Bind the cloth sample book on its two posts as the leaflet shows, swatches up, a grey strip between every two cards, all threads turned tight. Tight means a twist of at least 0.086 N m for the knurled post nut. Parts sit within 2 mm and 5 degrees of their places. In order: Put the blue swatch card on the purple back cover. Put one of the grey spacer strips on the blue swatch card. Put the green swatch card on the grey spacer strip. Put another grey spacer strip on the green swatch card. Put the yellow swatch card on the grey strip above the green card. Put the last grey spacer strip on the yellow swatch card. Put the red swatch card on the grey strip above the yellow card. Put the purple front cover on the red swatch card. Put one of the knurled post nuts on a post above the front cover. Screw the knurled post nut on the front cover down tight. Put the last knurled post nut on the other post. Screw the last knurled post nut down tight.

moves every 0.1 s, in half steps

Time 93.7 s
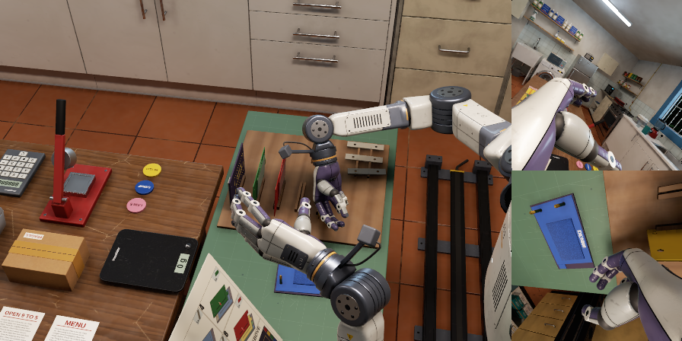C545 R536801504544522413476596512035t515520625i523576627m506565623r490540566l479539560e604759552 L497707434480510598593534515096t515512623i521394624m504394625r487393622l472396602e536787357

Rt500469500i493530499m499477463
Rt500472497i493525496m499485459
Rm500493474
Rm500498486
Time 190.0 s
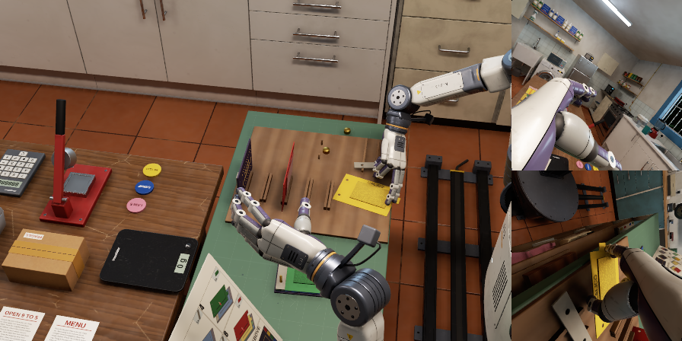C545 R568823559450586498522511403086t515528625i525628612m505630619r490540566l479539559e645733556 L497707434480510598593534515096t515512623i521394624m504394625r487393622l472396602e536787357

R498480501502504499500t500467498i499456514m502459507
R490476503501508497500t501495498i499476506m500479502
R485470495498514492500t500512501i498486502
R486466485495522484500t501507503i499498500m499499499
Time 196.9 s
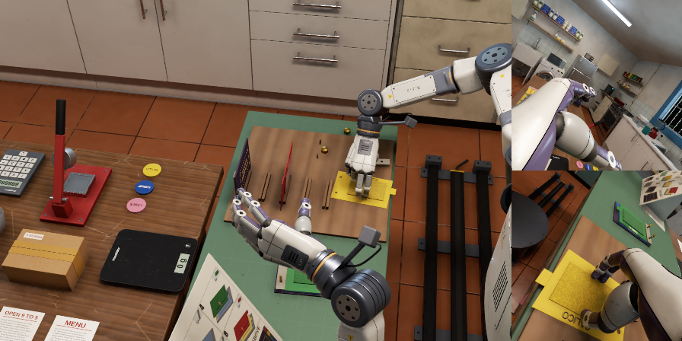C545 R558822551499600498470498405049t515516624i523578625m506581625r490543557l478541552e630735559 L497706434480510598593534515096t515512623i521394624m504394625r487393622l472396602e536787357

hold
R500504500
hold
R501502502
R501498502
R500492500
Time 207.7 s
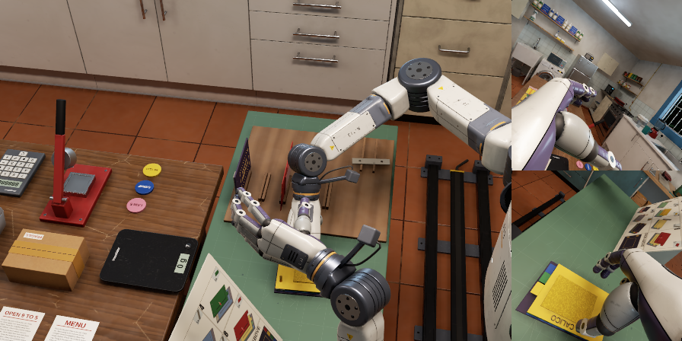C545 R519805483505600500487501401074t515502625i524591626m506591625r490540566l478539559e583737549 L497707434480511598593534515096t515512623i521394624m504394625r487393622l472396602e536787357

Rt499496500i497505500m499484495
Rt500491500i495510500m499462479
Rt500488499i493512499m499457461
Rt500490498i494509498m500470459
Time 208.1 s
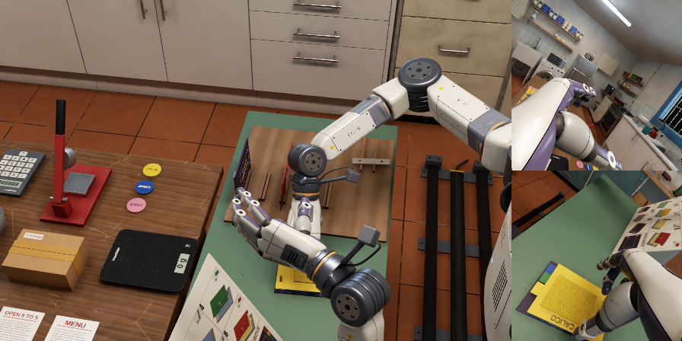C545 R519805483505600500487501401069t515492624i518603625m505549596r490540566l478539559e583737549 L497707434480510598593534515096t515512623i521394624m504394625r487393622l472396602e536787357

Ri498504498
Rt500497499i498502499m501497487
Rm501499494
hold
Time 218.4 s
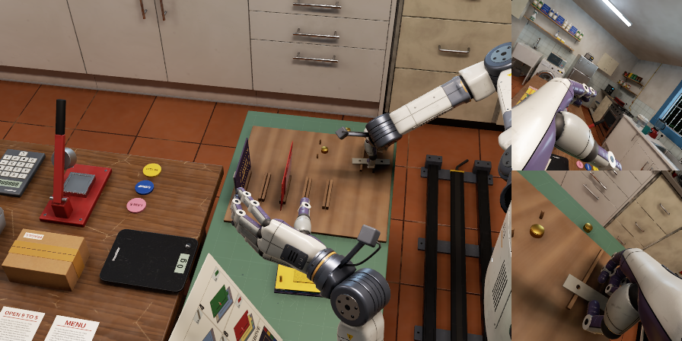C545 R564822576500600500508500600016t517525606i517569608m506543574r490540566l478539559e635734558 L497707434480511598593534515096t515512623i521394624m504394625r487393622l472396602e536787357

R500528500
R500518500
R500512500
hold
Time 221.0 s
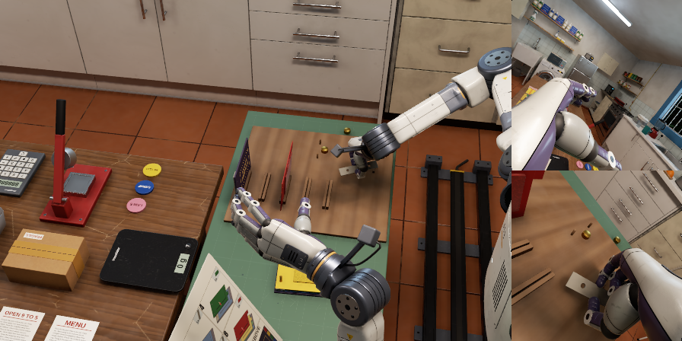C545 R552816560500600500481500598006t518530608i519560607m506543565r490541557l479541552e632738558 L497707434480511598593534515096t515512623i521394624m504394625r487393622l472396602e536787357

R430484395500450500500
R429482393498452501500e450538498
R429482393498452501500t501507495m500501499r500502499
R429484393500450500500
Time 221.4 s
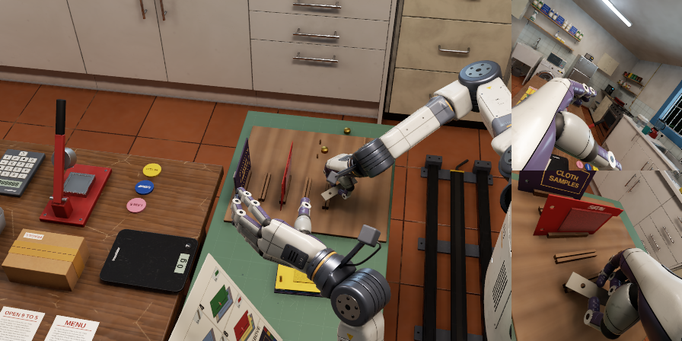C545 R536812535500600500444500583007t518530608i519560607m506545563r490543556l478542551e622746558 L497707434480510598593534515096t515512623i521394624m504394625r487393622l472396602e536787357

R430488395500450500500i501495499
R428490396500450500500
R430494395500452500500
R429500393498452501500e423534474
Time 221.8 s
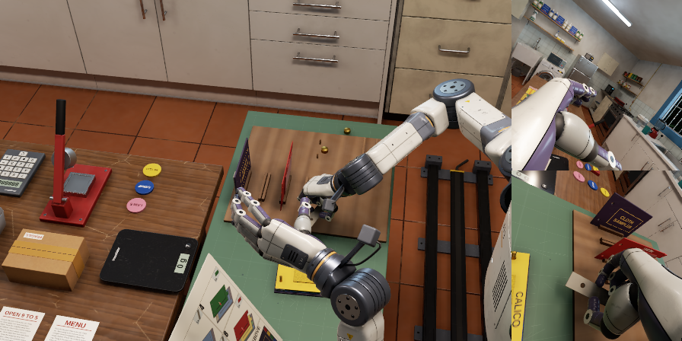C545 R521810513500600501419500559007t518531608i519561608m506545563r490543556l478542551e607756554 L497707434480511597593534515096t515512623i521394624m504394625r487393622l472396602e536787357

R429508393498450501500
R430516395500450500500
R433524400500454500500
R437528407498458501500
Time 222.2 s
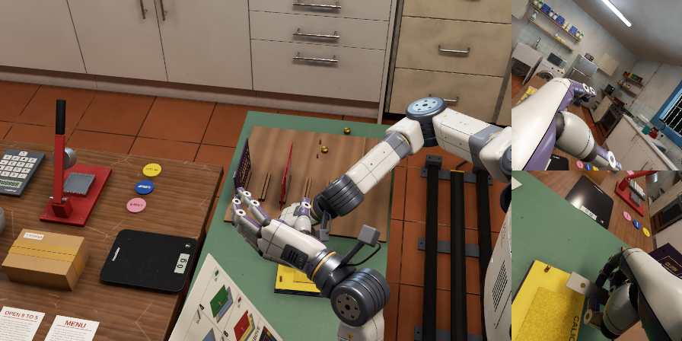C545 R507814492500600501404500528007t518531608i519561608m506545563r490543556l478542551e591763546 L497707434480511597593534515096t515512623i521394624m504394625r487393622l472396602e536787357

R451528427498466501500e452520466
R468522451498476501500e468510477
R483512475498488501500
hold
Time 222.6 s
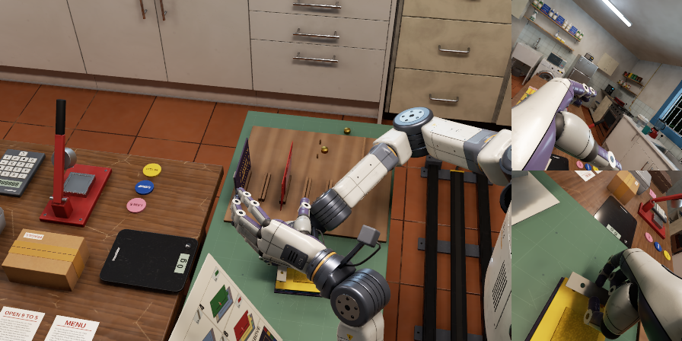C545 R501817482500600500401500513007t518531608i519561608m506545563r490543556l478542551e583766541 L497707434480511598593534515096t515512623i521394624m504394625r487393622l472396602e536787357

R499500498500498500500
hold
hold
R501502502497502499500
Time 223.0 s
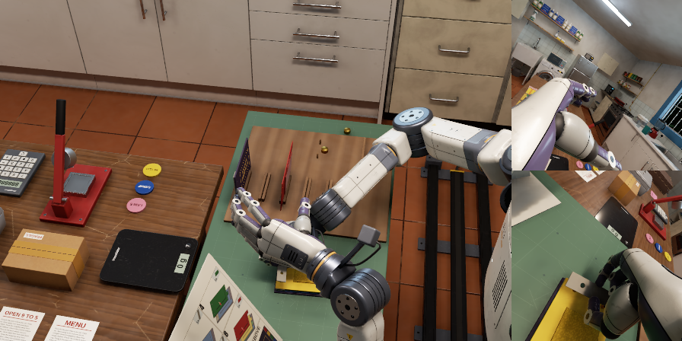C545 R501817482500600500401500512007t518531608i519561608m506545563r490543556l478542551e583766541 L497707434480510598593534515096t515512623i521394624m504394625r487393622l472396602e536787357

R499506503495504499500
R499508503492504498500
R498508504489504497500
R498508504489504497500
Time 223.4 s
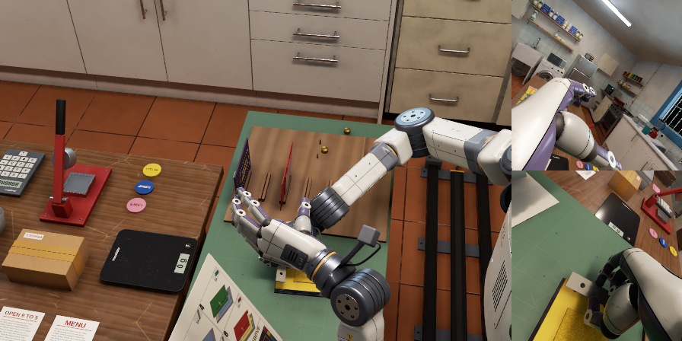C545 R501819483502600495401503515007t518531608i519561608m506545563r490543556l478542551e584766541 L497707434480511598593534515096t515512623i521394624m504394625r487393622l472396602e536787357

R499508503492504498500
R501504502496502498500
hold
Rt501508495i500495499
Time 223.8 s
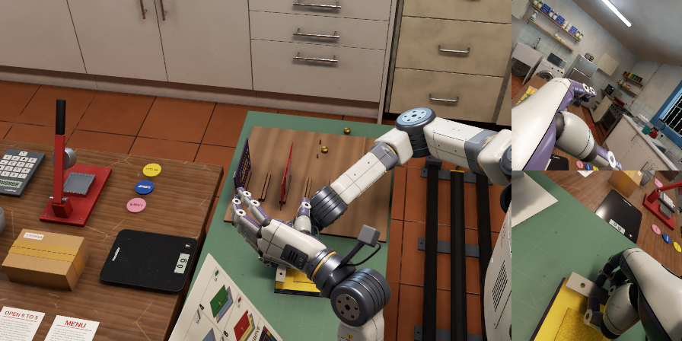C545 R501820483503600491401505516007t518531608i519561608m506545563r490543556l478542551e584767541 L497707434480511598593534515096t515512623i521394624m504394625r487393622l472396602e536787357

hold
hold
hold
R499502498501502497500
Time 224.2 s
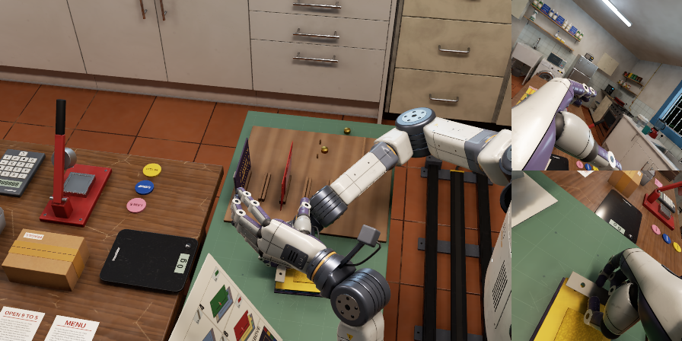C545 R501820483503600491401505516007t518531607i518561608m506545563r490543556l478542551e584766541 L497707434480511598593534515096t515512623i521394624m504394625r487393622l472396602e536787357

R501502497502502496500
R502504499503502493500
R501506502
R500508500501502497500
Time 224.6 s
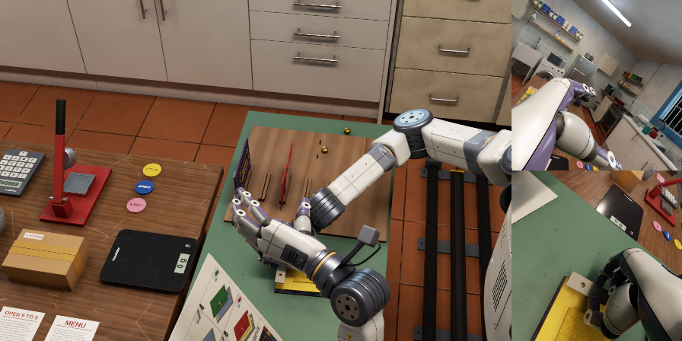C545 R501821483506600492402508518007t518531607i518561609m506545563r490543556l478542551e583767540 L497707434480510598593534515096t515512623i521394624m504394625r487393622l472396602e536787357

R500510500
R500512500
R500512500
R500512500
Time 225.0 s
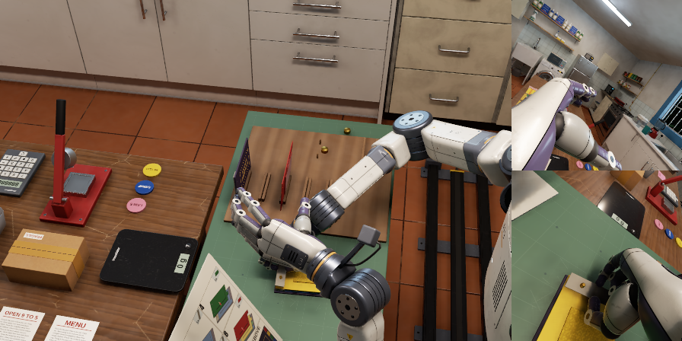C545 R501823483507599492402508518007t518531607i518562609m506545563r490543556l478542551e583768540 L497707434480510598593534515096t515512623i521394624m504394625r487393622l472396602e536787357

R500514500
R500512500
R500510500
R500510500
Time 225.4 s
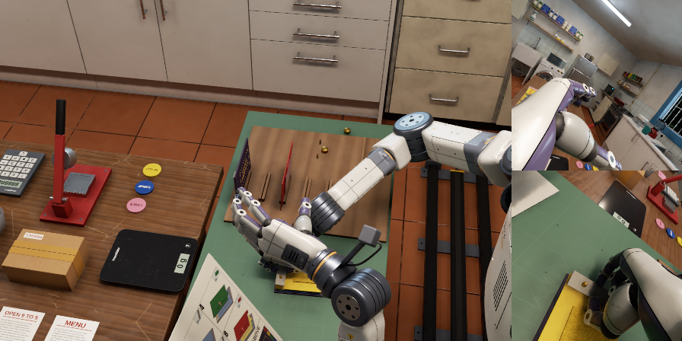C545 R501824483506599492402508518007t518531607i518562609m506545563r490543556l478542551e583768539 L498706434480510598593535515096t515512623i521394624m504394625r487393622l472396602e536787357

R498500501
R500500500
hold
hold
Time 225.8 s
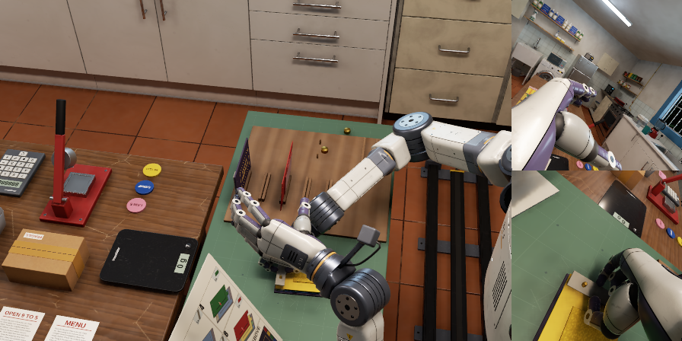C545 R501824483507599492402508518008t518531607i518562609m506545563r490543556l478542551e583768539 L497707434480511598593534515096t515512623i521394624m504394625r487393622l472396602e536787357

hold
hold
hold
R500500500502500499500
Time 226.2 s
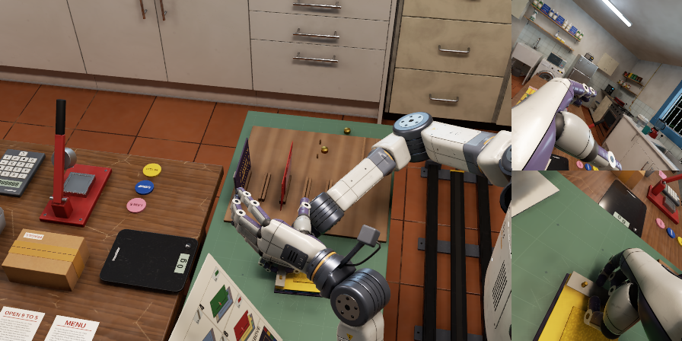C545 R501824483507599492402508518008t518531607i518562609m506545563r490543556l478542551e583768539 L497707434480511598593534515096t515512623i521394624m504394625r487393622l472396602e536787357

R500498500502500496500
R499498498504500495500
R499500498504500495500
R500506500502500496500
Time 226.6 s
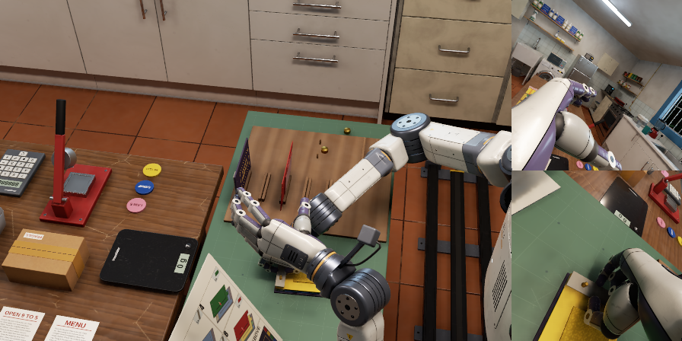C545 R501824483510599495402511519008t518531607i518562609m506545563r490543556l478542551e581768538 L497707434480510598593534515096t515512623i521394624m504394625r487393622l472396602e536787357

R500508500501500497500
R500508500
hold
hold
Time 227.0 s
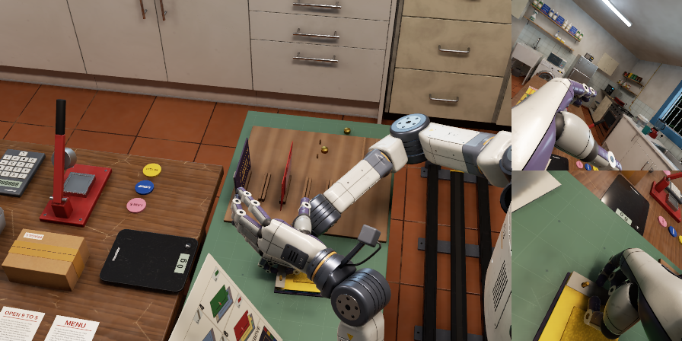C545 R501825483511599495402511519007t518531607i518562608m506545563r490543556l478542551e581769538 L497707434480510598593534515096t515512623i521394624m504394625r487393622l472396602e536787357

Rt501506496
Rt500503498i500497499
Rt500499500i500501500
Rt500497500i500503500
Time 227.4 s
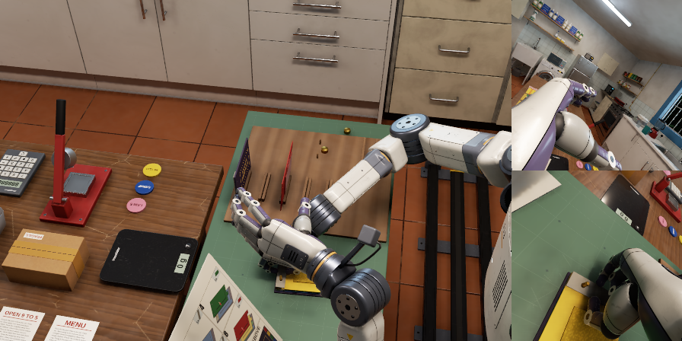C545 R501825483511599495402511519008t518530607i518562608m506545563r490543556l478542551e581769538 L497707434480510598593534515096t515512623i521394624m504394625r487393622l472396602e536787357

Rt500495501i500505500
Rt500493501i499508500m500499504r500499502l500499501
Rt499496500i499506500m500499506r500498506l501498505
Rt499499499i499503500r500499504l500499503
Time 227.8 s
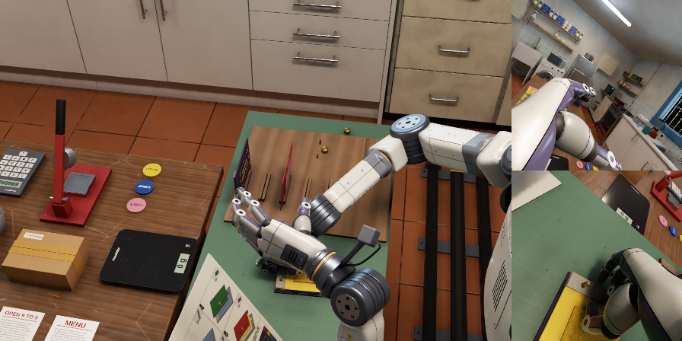C545 R501826483511599495402512519018t517524607i517570608m506544567r490542560l479540554e581769538 L497707434480511598593534515096t515512623i521394624m504394625r487393622l472396602e536787357

Rm500500506r500498506l501499506
R500498500i500499500m500500506r500499505l500499504
hold
R500496500
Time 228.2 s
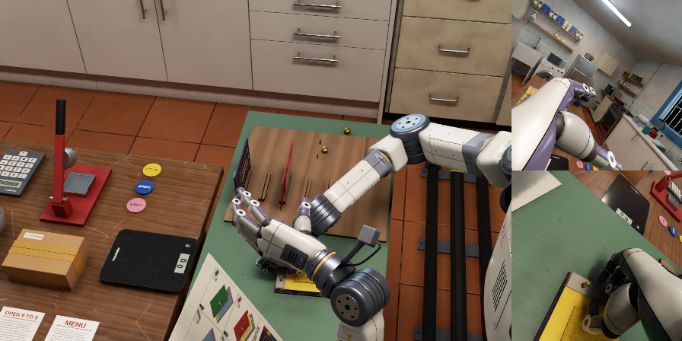C545 R501825483511599495402512519017t517525607i517569608m506544573r490540565l478539559e581769538 L497707434480510598593534515096t515512623i521394624m504394625r487393622l472396602e536787357

R498494501r500500501l501500501
R498482501
R500468500
R500450500
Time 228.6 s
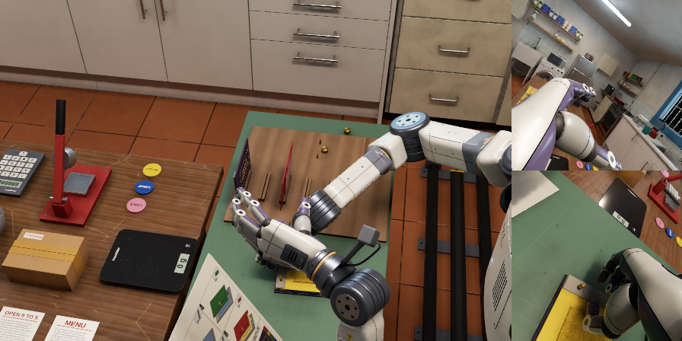C545 R501821483511599495402512519016t517525607i517569608m506544574r490540566l479539559e581767538 L497707434480510598593534515096t515512623i521394624m504394625r487393622l472396602e536787357

R500440500
R500446500
R500462500
R500480500
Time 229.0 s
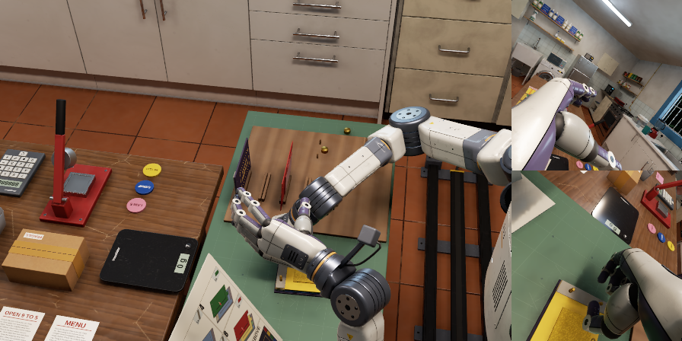C545 R501811483511599495402511519016t517525607i517569608m506544574r490540566l479539559e580764540 L497707434480510598593534515096t515512623i521394624m504394625r487393622l472396602e536787357

hold
R500498500
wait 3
Rt501497505i500505507m500500507
Rt501486515i501518516m499508528
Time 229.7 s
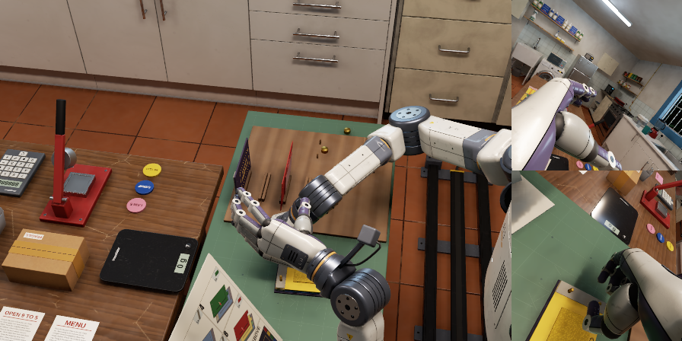C545 R501810483511599495402512519017t517524608i517570610m506544575r490540566l479539559e579763540 L497707434480511598593534515096t515512623i521394624m504394625r487393622l472396602e536787357

Rt501473517i504530516m499534547
Rt501469511i505529508m500558542
Rt499477503i505517501m501547524
Rt497489499i504507499m501530504
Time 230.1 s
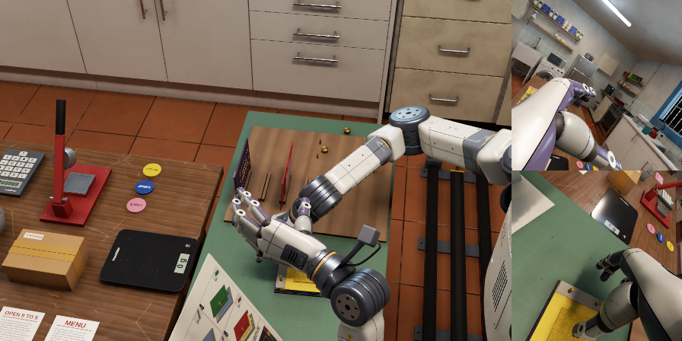C545 R501810483511599495402512519091t518493624i522604625m506593626r490540566l479539559e579763540 L497707434480510598593534515096t515512623i521394624m504394625r487393622l472396602e536787357

Rt497495499m501513500
hold
hold
R501496513503498501500t500504501i500496501m500495500
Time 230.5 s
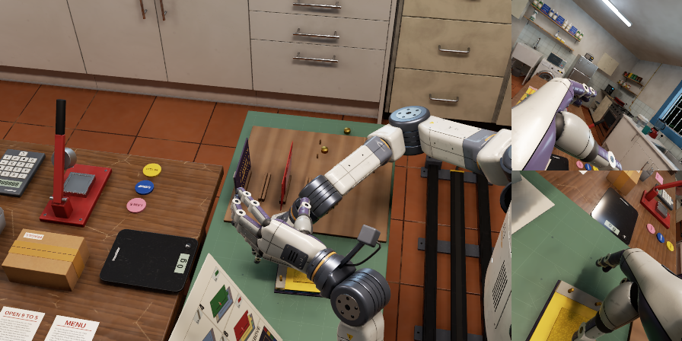C545 R501810483511599495402512519096t515488623i524606624m506605626r490540566l479539559e579763540 L497707434480511598593534515096t515512623i521394624m504394625r487393622l472396602e536787357

R504490533508496502500t500511501i500488501m500489499
R508478560516492504500t500516501i500487501m500489500e528470530
R511466584522488505500t500513500i500488500m500488500e540460539
R514456604526484508500t500512500i500489500m500488500e553452545
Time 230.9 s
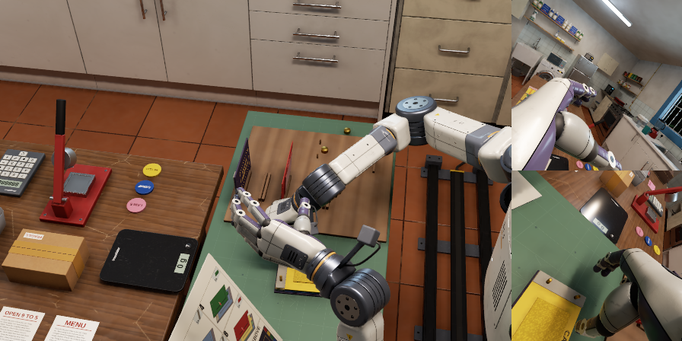C545 R502806494508600506401507514075t515503624i524592626m506594625r490540566l479539559e584758545 L497707434481510598593534515096t515512623i521394624m504394625r487393622l472396602e536787357

R517452613527484507500t500513500i500489500m500488500
R517448618528484509500t500515500i500489500m500488500
R516448616528484509500t500512500i500489500m500488500
R517452618528482509500t500510500i500488500m500488500
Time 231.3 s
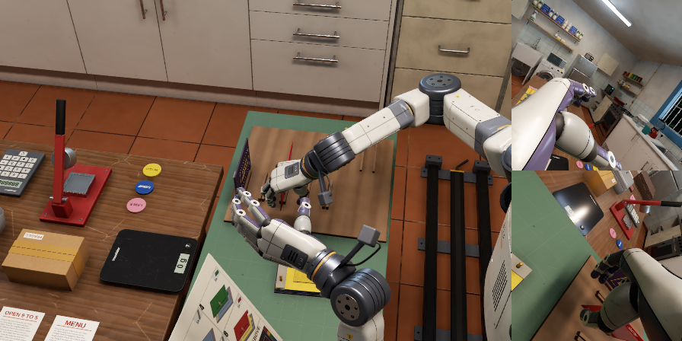C545 R505796519500597526400499503045t515518624i524578626m506578625r490540566l479539559e598749553 L497707434481510598593534515096t515512623i521394624m504394625r487393622l472396602e536787357

R517460621530482507500t500501500i500498500m500499500
R519470624531482509500t500506499i499497499m500497499r500500498l500500499
R519482624531482509500t500499500i500498500m500499500r500500501l500500501
R517496618528484509500t500503499i500495499m500495499r500500499l500500499
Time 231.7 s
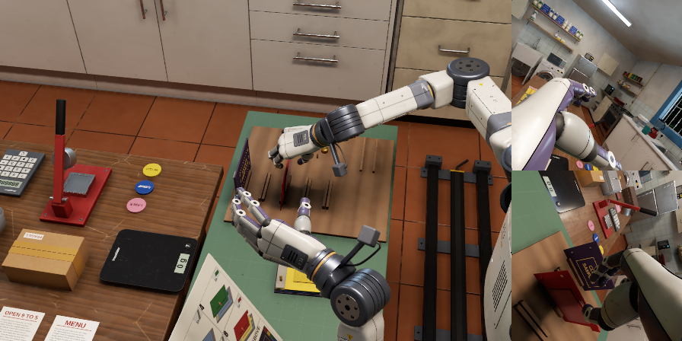C545 R508789545490588546401494489034t515524624i523572625m506572625r490540565l479539559e614742558 L497707434481510598593534515096t515512623i521394624m504394625r487393622l472396602e536787357

R515508603526486508500t500501500i500497500m500497500r500500501l500500501
R511512577518490506500t500503500i500499500m500499500
R507512547512494504500t500501501m500499501
R502506522507496503500t500502500i500499500m500499500l500500499
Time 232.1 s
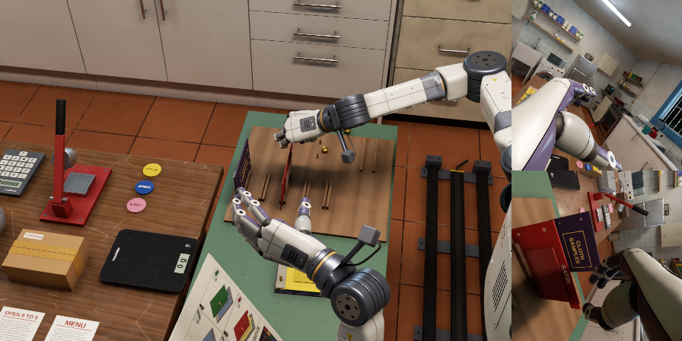C545 R510790562482581556402492481030t515525624i524570625m506570625r490540566l479539560e622740559 L497707434481511598593534515096t515512623i521394624m504394625r487393622l472396602e536787357

Rt500499500i500499500m499500500l501500500
Rm500499500l501500500
Rm500500501
Ri500501500
Rt498503501i499505501m499503500
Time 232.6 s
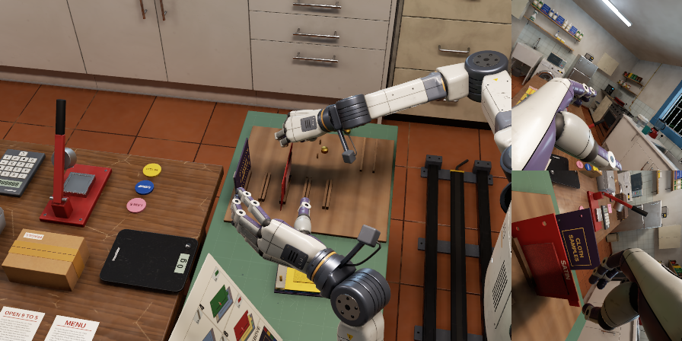C545 R511791563481580557402492480030t515524624i524569625m506569626r490540566l479539560e623740559 L497707434480511598593534515096t515512623i521394624m504394625r487393622l472396602e536787357

Rt498506500i499506501
Rt499506500i499506501
Rt500508499i499505500m499503499
Rt501507499i498504500m499503500
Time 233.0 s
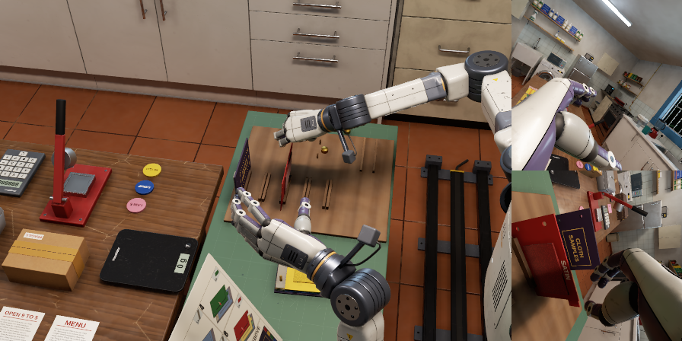C545 R510791563481580557402492480029t514529624i523575626m505572625r490540566l479539560e623740559 L497707434480510598593534515096t515512623i521394624m504394625r487393622l472396602e536787357

Rt501507499i498504500m499504500
Rt501507499i499504500m500504500
Rt501507499i500504500m500504500
Rt501507499i500504500m500504500
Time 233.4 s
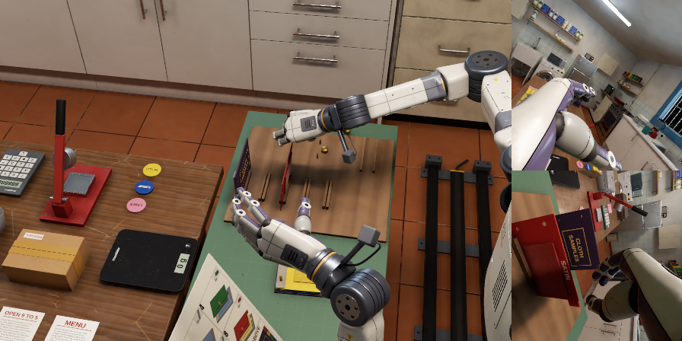C545 R510791563481580557402492480025t515539623i521581626m504577625r490540566l479539560e623740559 L497707434480510598593534515096t515512623i521394624m504394625r487393622l472396602e536787357

Rt501507499i500504500m500504501
Rt501506498m500504500
Rt501504499i500503499m500504500
Ri500503499
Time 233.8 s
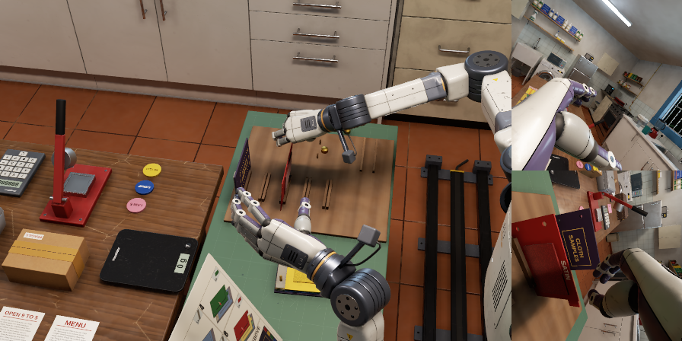C545 R510790563481580557402492480022t516546622i521584626m504581626r490540566l479539560e623740559 L497707434480510598593534515096t515512623i521394624m504394625r487393622l472396602e536787357

Ri500503499m500502500
R500506500
R500514500
R500526500i500501500
